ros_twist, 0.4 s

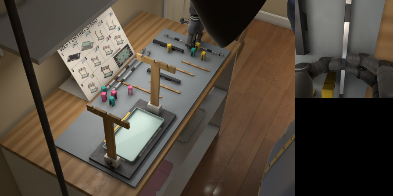R 713 -747 11, 0 -1 -100, -11 -99 1, 5, tips 0 -14 157, 15 13 159, -15 13 159. Base. Camera 248 908 1318, 29 -64 -71, -91 -41 0

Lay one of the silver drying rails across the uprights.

twist: {linear: {x: 0.005, y: -0.005, z: 0.057}, angular: {x: 0.01, y: -0.02, z: -0.02}}
gripper: {position: 0.000}
thumb: {thumb_x: 0.000, thumb_y: 0.000, thumb_z: 0.000}
index: {index_x: 0.000, index_y: -0.003, index_z: 0.000}
middle: {middle_x: 0.000, middle_y: 0.000, middle_z: 0.000}
cmd_vel: {linear: {x: 0.000, y: 0.000}, angular: {z: 0.000}}
